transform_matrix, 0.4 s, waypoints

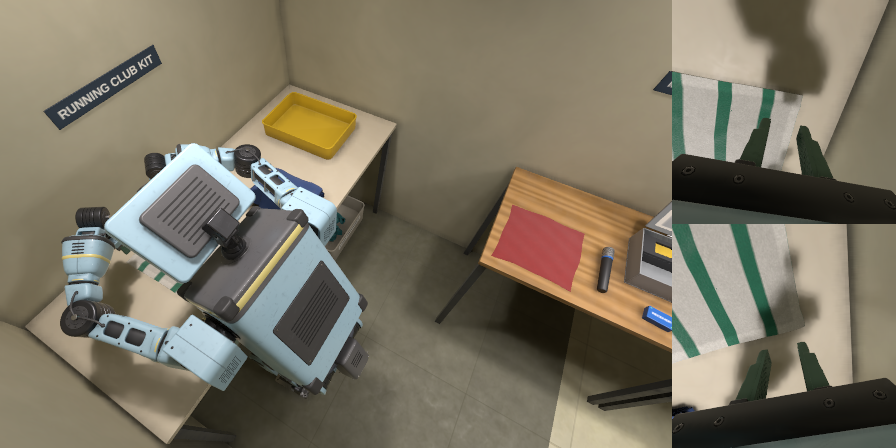R 633 -131 142, 13 -1 -99, 99 0 13, 34. L 633 126 145, 14 1 -99, 99 0 14, 34. Base. Camera -339 253 1204, 28 -48 -83, -86 -51 0
right matrix: 0.000 0.991 0.135 0.633 1.000 0.001 -0.008 -0.131 -0.008 0.134 -0.991 0.142; gripper: 0.034
left matrix: -0.002 0.990 0.140 0.633 1.000 0.000 0.012 0.126 0.012 0.140 -0.990 0.145; gripper: 0.034
base: 0.000 0.000 0.000

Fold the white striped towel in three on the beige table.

right matrix: 0.000 0.991 0.135 0.633 1.000 0.001 -0.008 -0.131 -0.008 0.135 -0.991 0.143
base: -0.058 -0.017 -0.001
